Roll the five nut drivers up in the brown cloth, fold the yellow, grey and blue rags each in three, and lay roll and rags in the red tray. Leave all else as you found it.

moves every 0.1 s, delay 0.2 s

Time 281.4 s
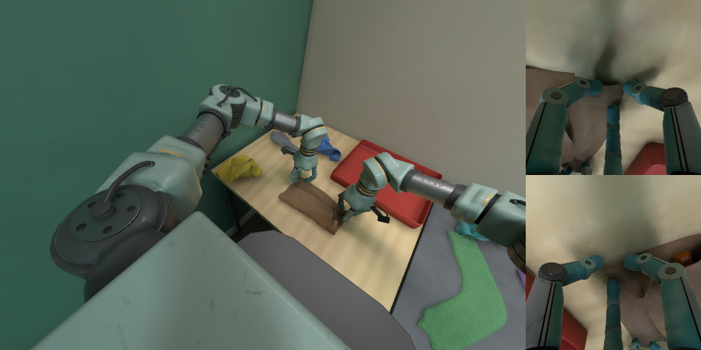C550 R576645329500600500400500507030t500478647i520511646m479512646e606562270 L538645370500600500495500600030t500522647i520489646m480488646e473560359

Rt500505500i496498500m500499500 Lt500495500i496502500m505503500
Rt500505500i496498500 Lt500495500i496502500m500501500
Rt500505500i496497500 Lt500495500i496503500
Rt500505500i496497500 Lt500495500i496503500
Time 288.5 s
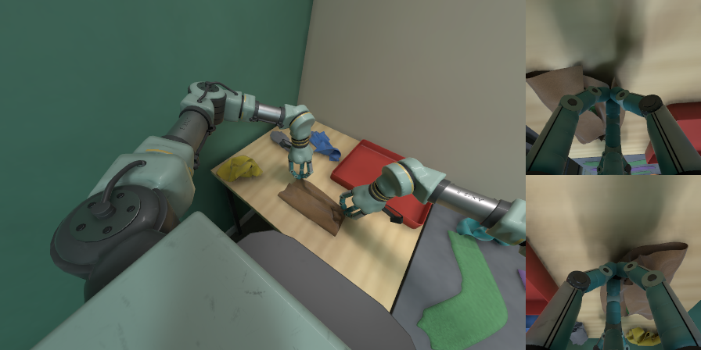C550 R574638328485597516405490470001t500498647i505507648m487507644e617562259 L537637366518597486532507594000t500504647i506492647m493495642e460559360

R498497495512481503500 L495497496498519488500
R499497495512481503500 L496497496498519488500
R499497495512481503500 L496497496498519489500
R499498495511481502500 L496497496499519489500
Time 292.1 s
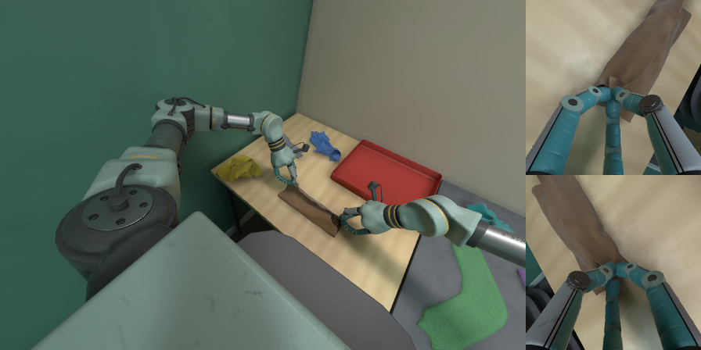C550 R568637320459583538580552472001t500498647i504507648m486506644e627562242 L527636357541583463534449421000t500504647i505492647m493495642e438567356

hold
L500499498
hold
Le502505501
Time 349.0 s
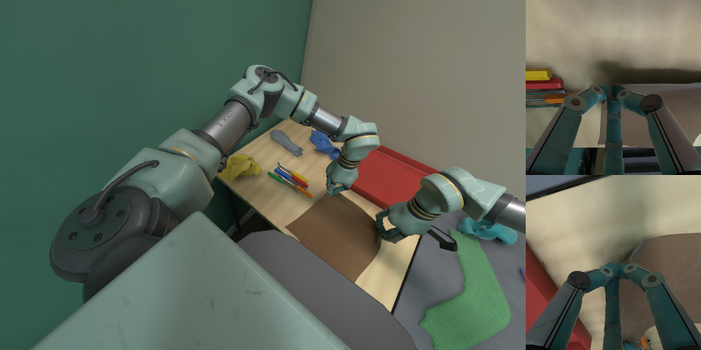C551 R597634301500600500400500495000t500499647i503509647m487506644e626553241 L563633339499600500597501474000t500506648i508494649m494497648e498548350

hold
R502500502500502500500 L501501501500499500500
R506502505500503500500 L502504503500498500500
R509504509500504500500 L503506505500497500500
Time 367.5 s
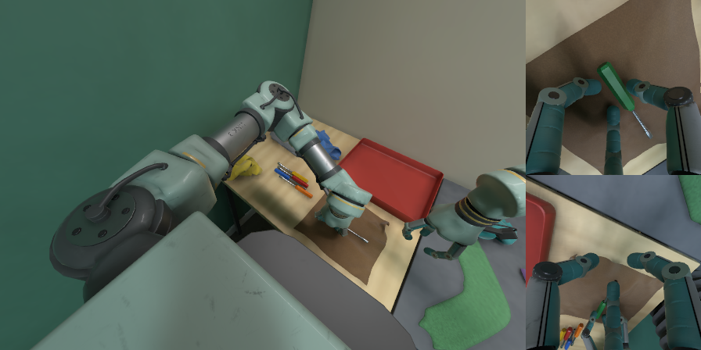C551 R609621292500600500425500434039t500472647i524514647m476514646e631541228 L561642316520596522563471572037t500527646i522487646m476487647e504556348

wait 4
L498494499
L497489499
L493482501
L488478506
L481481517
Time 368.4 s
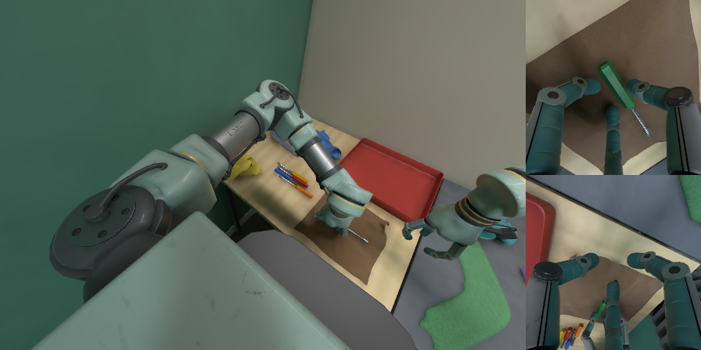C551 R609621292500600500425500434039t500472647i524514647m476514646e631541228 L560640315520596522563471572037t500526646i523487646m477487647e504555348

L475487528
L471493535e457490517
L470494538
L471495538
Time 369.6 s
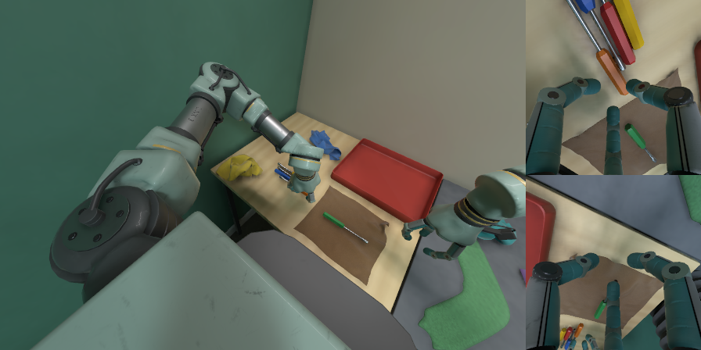C551 R610622292500600500425500434039t500472647i524514647m476514646e632542228 L540637342520596522563471572037t500526646i523487646m477487647e471549358

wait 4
L500499498
hold
hold
hold
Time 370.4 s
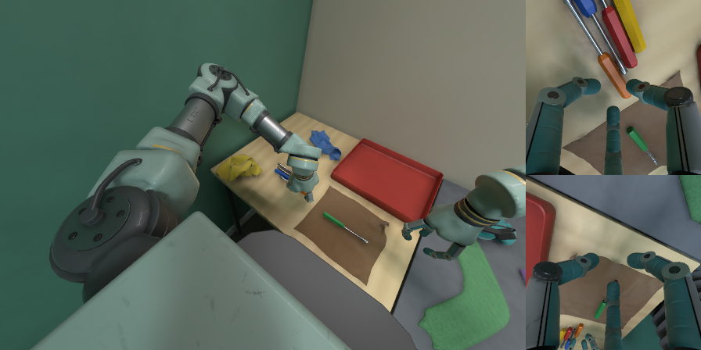C551 R610622292500600500425500434039t500472647i524514647m476514646e632542228 L539637343520596521564471572037t500526646i523487646m477487647e470550358

L501502500
L501506502
L502510503
L502512503e507506500
L502511503e506506499
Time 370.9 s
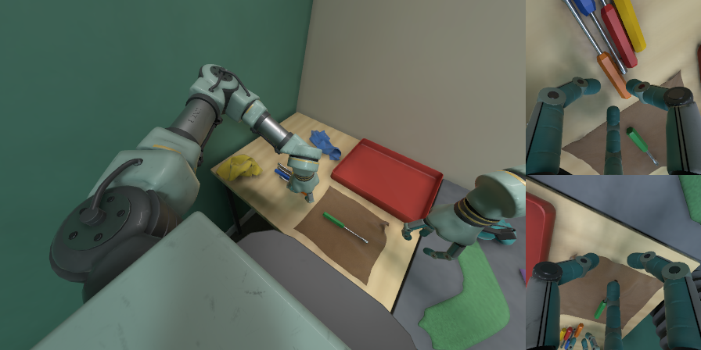C551 R610622292500600500425500434039t500472647i524514647m476514646e632542228 L539638343520596521564471572037t500526646i523487646m477487647e471551358

L502509502
hold
L500501500
hold
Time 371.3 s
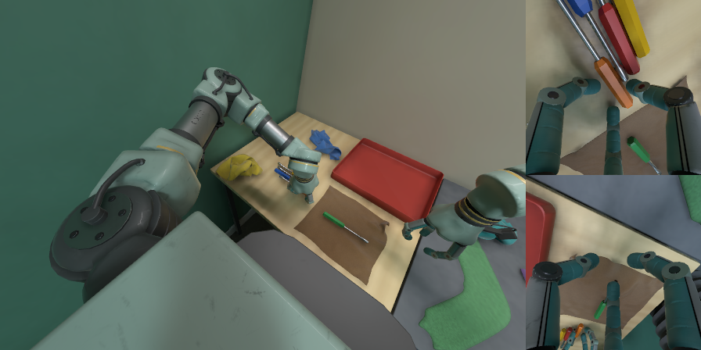C551 R610621292500600500425500434039t500472647i524514647m476514646e632541228 L540642344520596521564471572037t500526646i523487646m477487647e472552357

hold
L499499499
Lt500497500i497502500m503502500
Lt500496500i496502500m504503500
Lt500496500i496502500m504503500
Lt500496500i496502500m504503500
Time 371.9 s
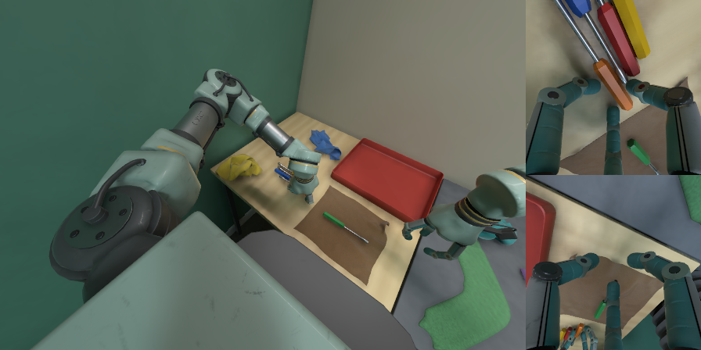C551 R610621292500600500425500434039t500472647i524514647m476514646e632541228 L541643344520596521564471572036t500526646i522487647m478487647e473553357

Lt500496500i496502500m504502500
Lt500496500i496502500m505502500
Lt500496500i496503500m505502500
Lt500501500i496503500m505503500
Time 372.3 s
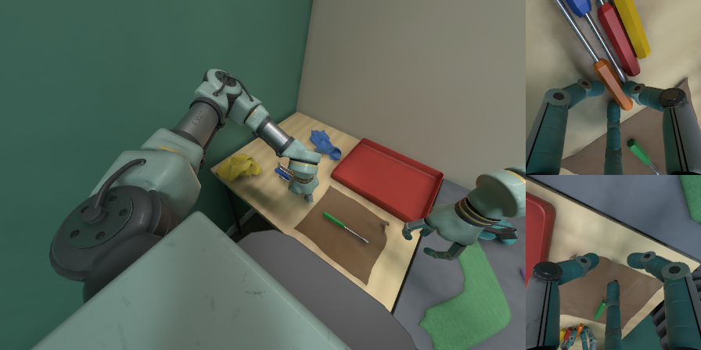C551 R610621292500600500425500434039t500472647i524514647m476514646e632541228 L541643344520596521564471572025t500520646i518490647m482490647e473553357

Li495503500m505503500
Li495503500m505504500
Li495503500m505504500
Li495503499m506504499
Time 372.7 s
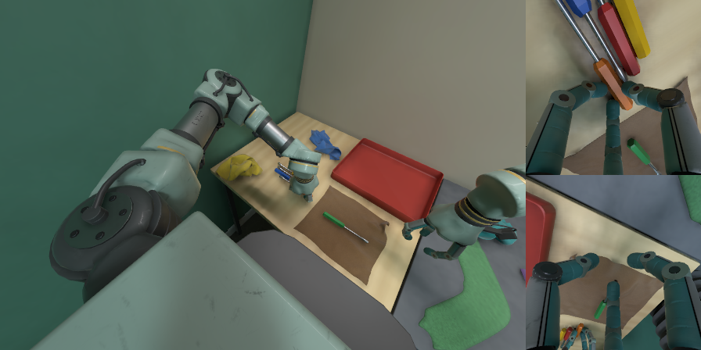C551 R610621292500600500425500434039t500472647i524514647m476514646e632541228 L541643344520596521564471572019t500521647i514492647m487492647e473553358

Li494504499m506504499
Li494504499m506504499
hold
Lt500496499i496503498m505503497
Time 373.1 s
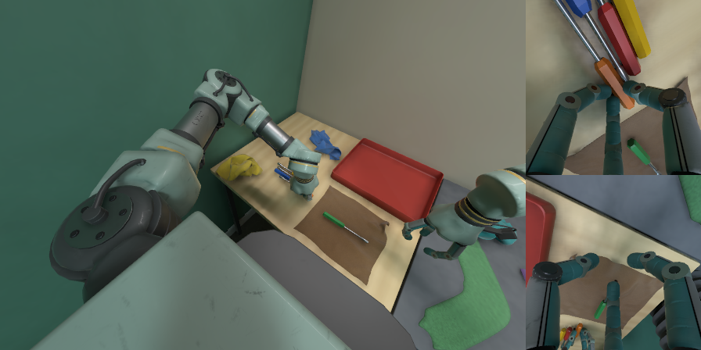C551 R610621292500600500425500434039t500472647i524514647m476514646e632541228 L541643344520596521564471572012t500522647i509494647m492495647e473553358

Lt500491496i490506493m511506492
Lt500486494i485509489m516509488
Lt500486494i484509488m517510488
Lt500486494
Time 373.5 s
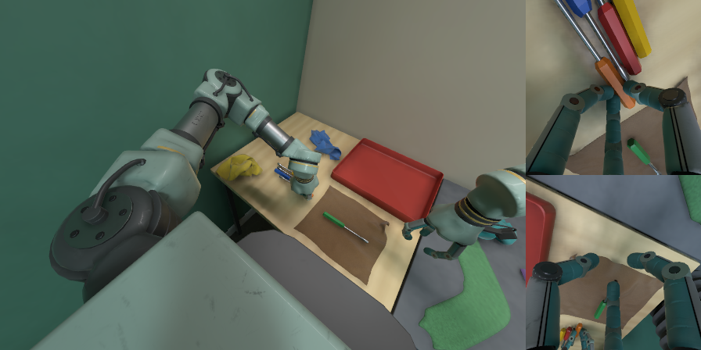C551 R610621292500600500425500434039t500472647i524514647m476514646e632541228 L541643345520596521564471572009t500522647i507496647m494496647e473553358

Li485510489
hold
hold
hold
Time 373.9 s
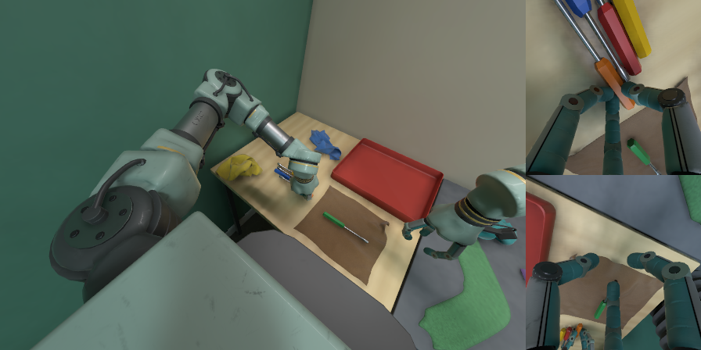C551 R610621292500600500425500434039t500472647i524514647m476514646e632541228 L541643344520596521564471572007t500519646i506495646m495495647e473553357

L499495499
L498491498
L498486498
L497483497
L498483497
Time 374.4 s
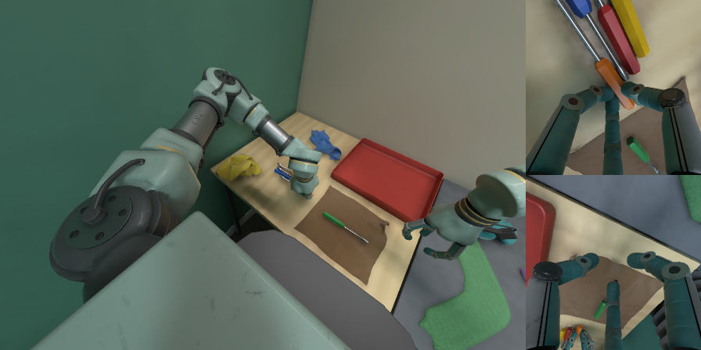C551 R610621292500600500425500434039t500472647i524514647m476514646e632541228 L540641344520596521564471572007t500519646i506495647m495495647e472552357

L498486497
L499492498
hold
hold
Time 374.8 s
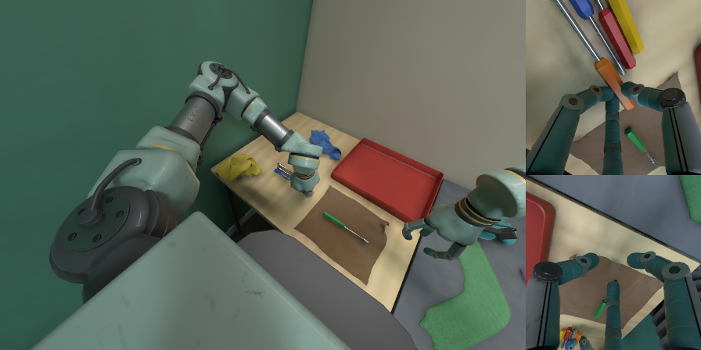C551 R610621292500600500425500434039t500472647i524514647m476514646e632541228 L540636344520596521563471572007t500519646i506495647m495495647e471549358

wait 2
L500498499500502500500
L501497498500505500500
L501496498501509500500
L502495497501513500500
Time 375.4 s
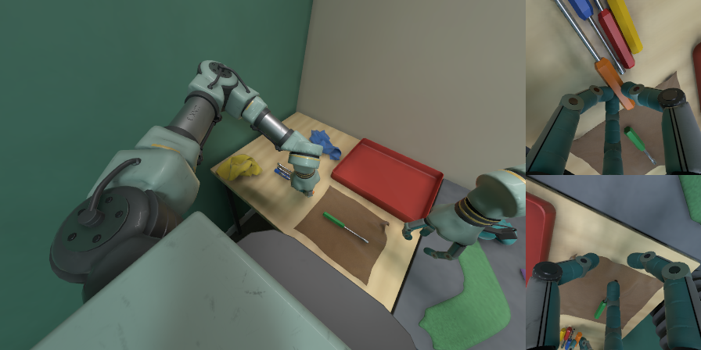C551 R610621292500600500425500434039t500472647i524514647m476514646e632541228 L540636344520596521564471571007t500519646i506495647m495495647e471548358

L503494496500517500500
L504494496500520500500
L504493496500522500500e497490500
L505493496500523500500
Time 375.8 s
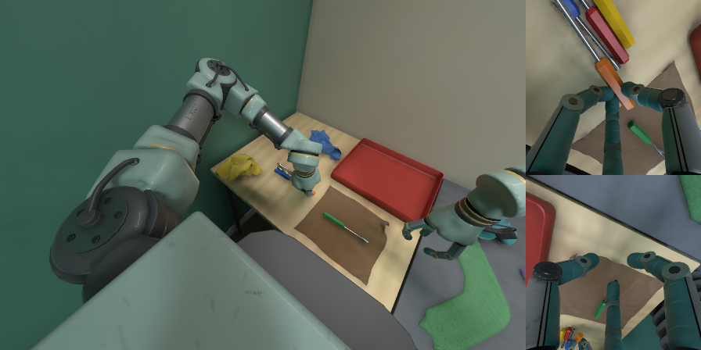C551 R610621292500600500425500434039t500472647i524514647m476514646e632541228 L541635343523596518574471561007t500519646i506495647m495495647e470547358

L505492495500523500500
L505493495500523500500
L505493495500523500500
L505494496500523500500
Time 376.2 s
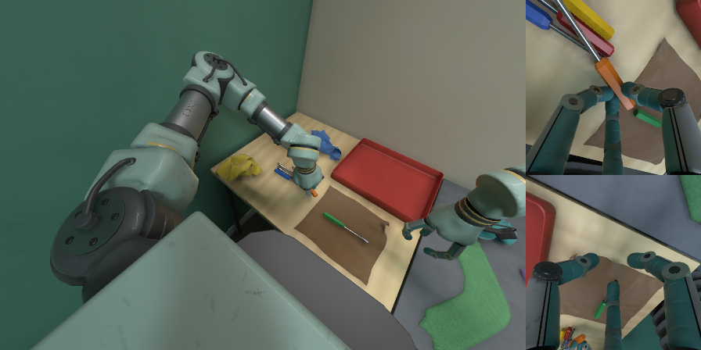C551 R610621292500600500425500434039t500472647i524514647m476514646e632541228 L543633341527596511588471538007t500519646i506495647m495495647e469544357

L506494495500523499500
L507495495500523499500
L508496494500523500500
L508496494500523500500e511494498
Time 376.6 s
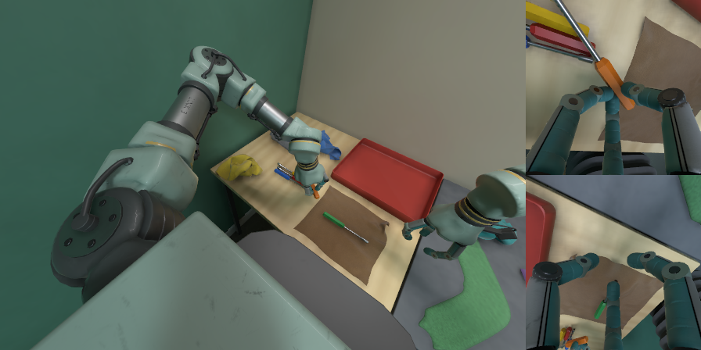C551 R610621292500600500425500434039t500472647i524514647m476514646e632541228 L545631340529596503595471512007t500519646i506495647m495495647e469541357

L508497493500523500500
L508497494500523500500
L508497494500523500500
L508496494500523499500
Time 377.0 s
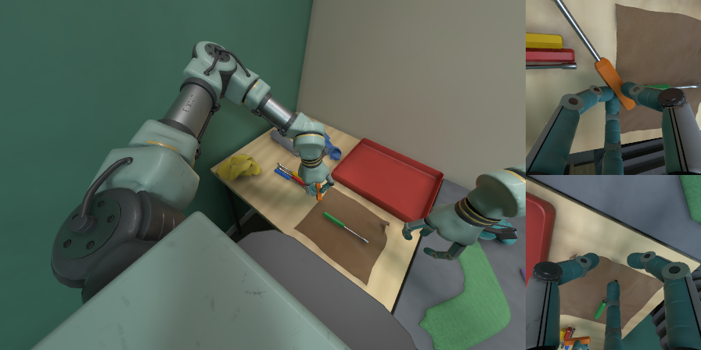C551 R610621292500600500425500434039t500472647i524514647m476514646e632541228 L548630338529596495594471484007t500519646i506495647m495495647e472539357

L508497494500523499500
L508497494500523500500
L508498494501523500500
L509498494501523500500
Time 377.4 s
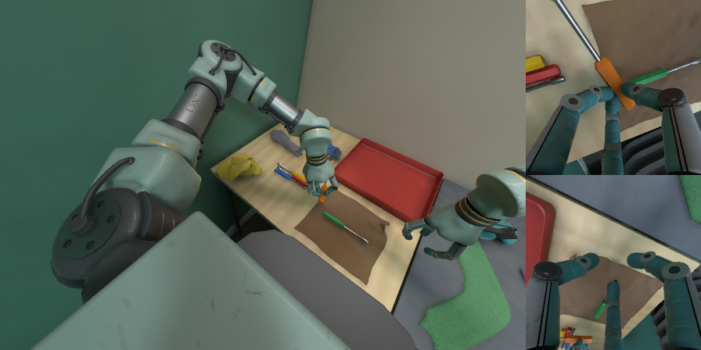C551 R609621292500600500425500434039t500472647i524514647m476514646e632541228 L551629336526595486586470458007t500519646i506495647m495495647e475539356

L508499494500523499500
L508499494500523500500
L508500494500523500500
L508500494500523500500t500489495i486510490m515510489
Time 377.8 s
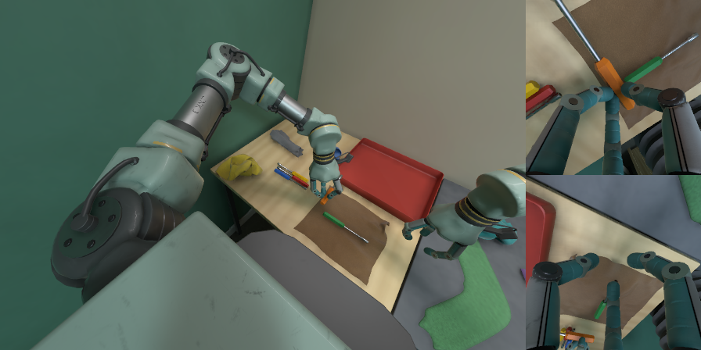C551 R610621292500600500425500434039t500472647i524514647m476514646e632541228 L554629334522596480570471435007t500519646i506495647m495495647e480540356

L508501494500523500500t500494498i492507494m509507494
L508501494500523500500t500496499i494505496m507506496
L508501494500523500500
L509500494500523499500m507506495
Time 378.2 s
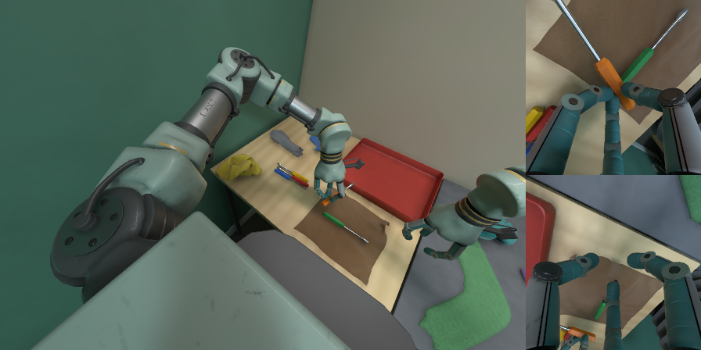C551 R609621292500600500425500434039t500472647i524514647m476514646e632541228 L557630332515596474549470418007t500519646i506495647m495495647e485542354

L508500494500523499500
L508500494501523499500
L507501494501523500500
L507502495500523500500
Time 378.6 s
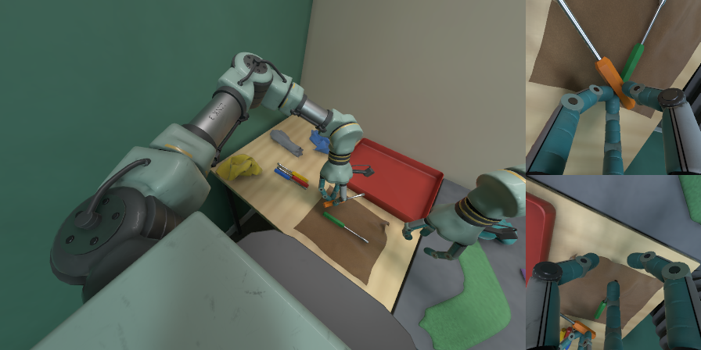C551 R609621292500600500425500434039t500472647i524514647m476514646e631541228 L560630330507595471523470407008t500520646i506495647m495495647e492543352

L506504495500523500500
L505504495500523500500
L505504495501523500500
L505504495500523500500
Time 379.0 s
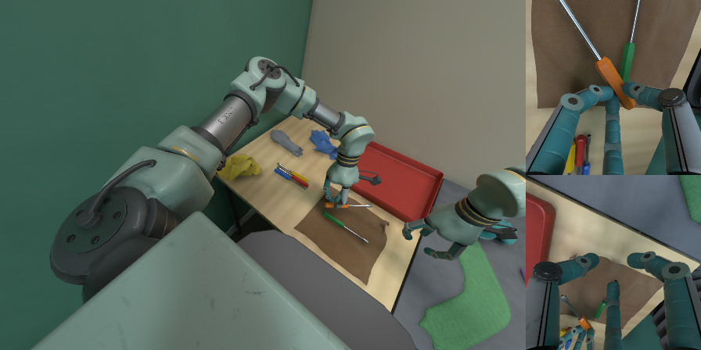C551 R609621292500600500425500434039t500472647i524514647m476514646e631541228 L563631328499595470496470405008t500520646i506495647m495495647e500545350

L505504496500523500500
L505504496500523500500
L505504495501523500500
L505504495500522499500
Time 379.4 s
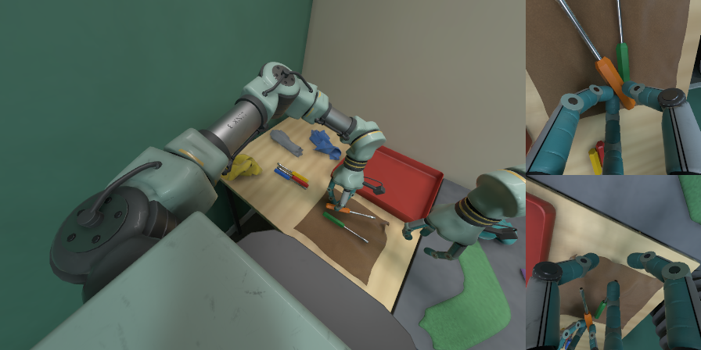C551 R609621292500600500425500434039t500472647i524514647m476514646e631541228 L565633327490595472469470410008t500520646i506495647m495495647e507546346

L504504495500520500500
L503503496500517500500
L502501497501512500500
L501500499500508499500
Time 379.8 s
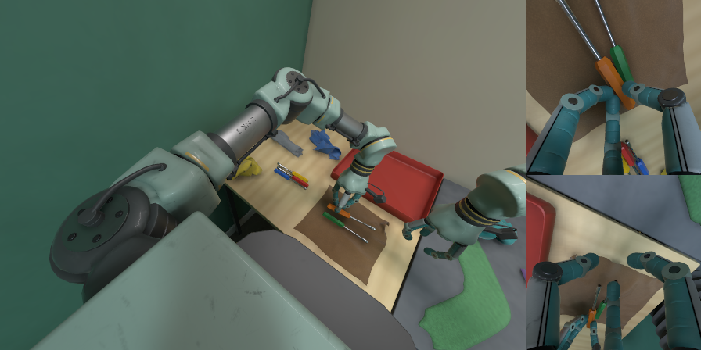C551 R609621292500600500425500434039t500472647i524514647m476514646e631541228 L567635325483596476445470422008t500521646i506495647m495495647e513547342

L500499499
L499499499500502500500
hold
hold
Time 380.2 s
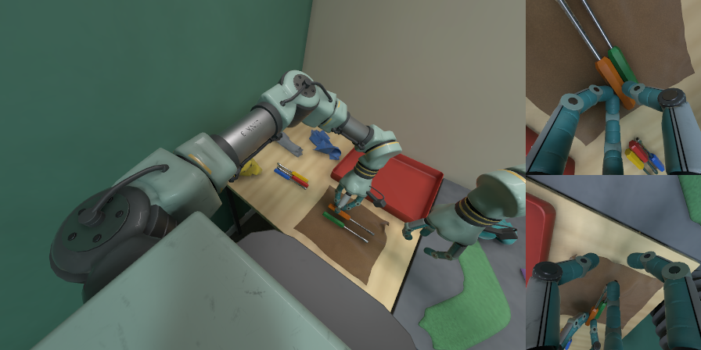C551 R609621292500600500425500434039t500472647i524514647m476514646e631541228 L568636325481596478436471429008t500521646i506495647m495495647e516548340

hold
hold
L498499500
L497499500
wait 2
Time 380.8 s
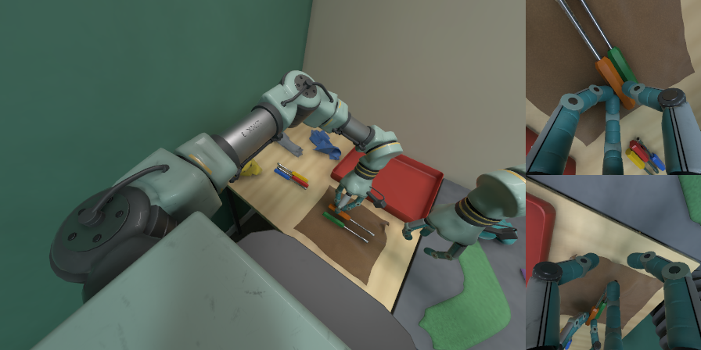C551 R609621292500600500425500434039t500472647i524514647m476514646e631541228 L568636325480596478436471429008t500521646i506495647m495495647e516548340

hold
L499501500
L498505500
L498508499
L498510499
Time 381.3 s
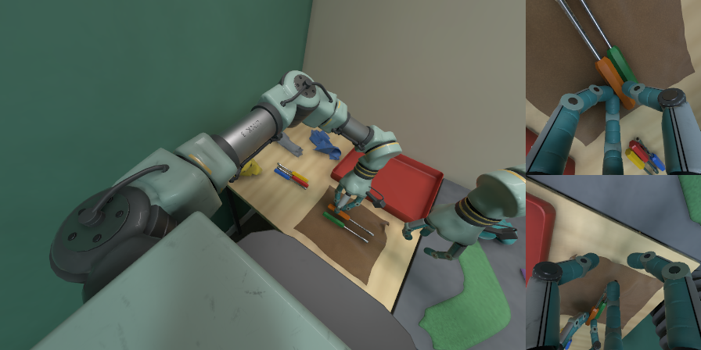C551 R609621292500600500425500434039t500472647i524514647m476514646e631541228 L568637325480596478436471429008t500521646i506495647m495495647e516548340

L499509499
L498508499
hold
L498501500
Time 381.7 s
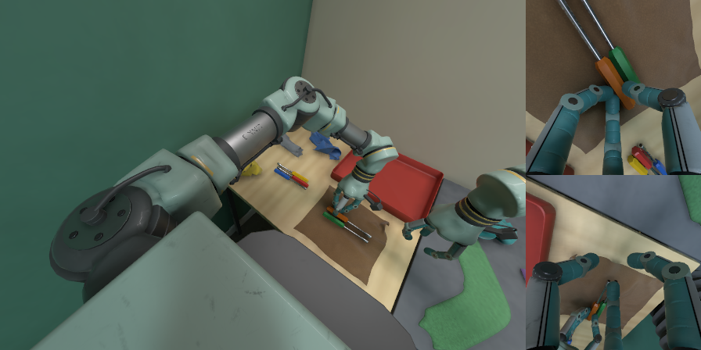C551 R609621292500600500425500434039t500472647i524514647m476514646e631541228 L568641325480596478436470429008t500521646i506495647m495495647e516550340

L499499500
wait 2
Li494505496
Lt500496499i498503497m502503497
Lt500498500i506498499m494498499
